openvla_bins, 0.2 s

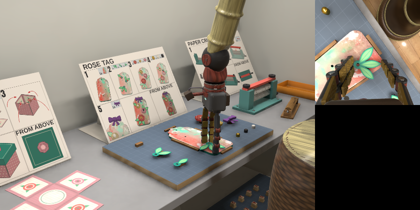R 175 120 1220, 1 94 34, 17 33 -93, 66. Camera 582, -1 -94 -34

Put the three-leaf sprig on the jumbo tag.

130 128 128 128 128 128 124
